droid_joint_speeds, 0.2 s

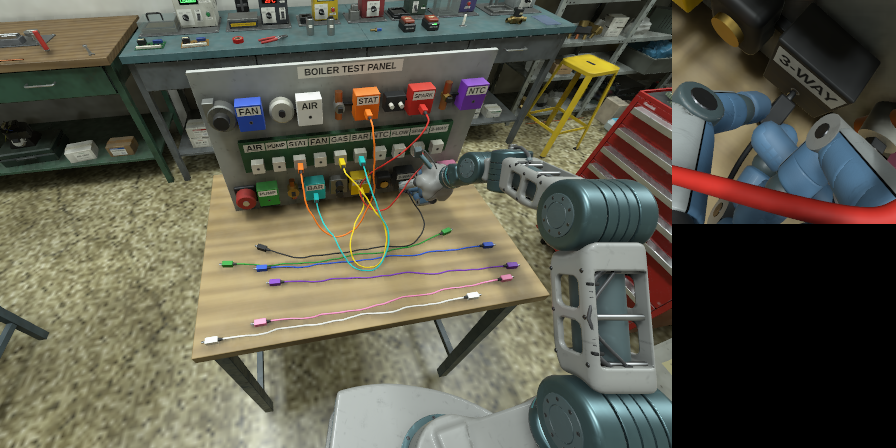R joints 66 -75 47 77 -21 19 96, 716 54 68, 49 41 -76, 36 -90 -26, 0, tips 0 -26 159, -23 0 98, 0 -15 134, 0 0 150. Torso joints 589. Base. Head 9 50. Camera 17 175 697, 64 10 -76, 15 -99 0

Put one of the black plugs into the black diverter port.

[-0.10, 0.11, 0.06, -0.11, -0.01, 0.05, 0.02, 1.00, 0.000, 0.000, 0.000, 0.000, 0.000, 0.000, 0.000, 0.000, 0.000, 0.000, 0.000, 0.000, 0.000, 0.000, 0.000, 0.00, 0.00, 0.00]
